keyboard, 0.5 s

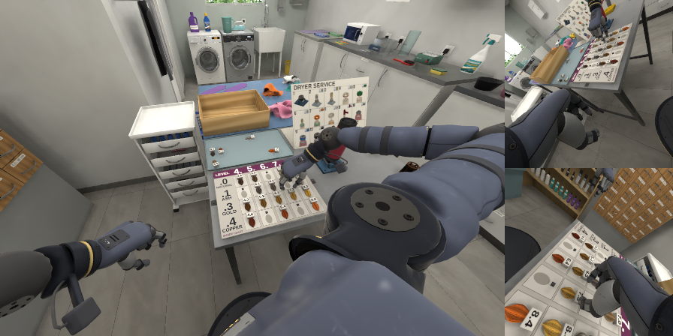R 139 504 388, -4 100 -1, -97 -4 -23, 18, tips 15 24 124, 15 71 125, 7 43 72, -10 40 63, -22 40 57. L -243 443 136, 2 100 5, -48 5 -87, 18, tips 15 -23 124, 15 -70 125, 6 -44 75, -10 -40 66, -22 -39 59. Base. Head -43 46. Camera 553, 0 72 69, 100 0 0

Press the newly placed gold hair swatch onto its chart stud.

R> a8 f14 s3 q1 j1 middle 0 1 1 ring 0 0 2 L> x1
